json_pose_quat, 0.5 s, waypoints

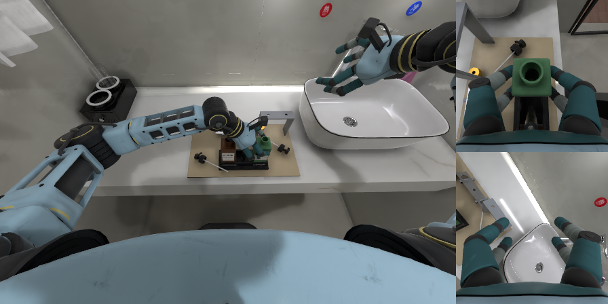R 501 -288 328, 73 24 -64, 65 -53 54, 69, tips 19 -43 131, 19 42 132, -19 42 132, -19 -43 132. L 402 -122 109, 0 -67 -75, -100 0 0, 43, tips 19 29 130, 19 -30 131, -19 -30 131, -19 30 131. Camera 120 -3 563, 50 -1 -86, -2 -100 0
{"right": {"position": [0.501, -0.288, 0.328], "rotation": [0.099, 0.770, 0.477, 0.412], "gripper": 0.069, "thumb": [0.019, -0.043, 0.131], "index": [0.019, 0.042, 0.132], "middle": [-0.019, 0.042, 0.132], "ring": [-0.019, -0.043, 0.132]}, "left": {"position": [0.402, -0.122, 0.109], "rotation": [0.252, 0.659, -0.662, 0.253], "gripper": 0.043, "thumb": [0.019, 0.029, 0.130], "index": [0.019, -0.030, 0.131], "middle": [-0.019, -0.030, 0.131], "ring": [-0.019, 0.030, 0.131]}}

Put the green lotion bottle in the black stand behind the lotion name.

{"right": {"position": [0.502, -0.287, 0.327], "rotation": [0.096, 0.771, 0.475, 0.414], "gripper": 0.068, "index": [0.019, 0.043, 0.132], "middle": [-0.019, 0.043, 0.132]}, "left": {"position": [0.402, -0.122, 0.105], "rotation": [0.252, 0.661, -0.661, 0.252], "gripper": 0.057, "thumb": [0.019, 0.037, 0.130], "index": [0.019, -0.038, 0.131], "middle": [-0.019, -0.037, 0.131], "ring": [-0.019, 0.037, 0.131]}}
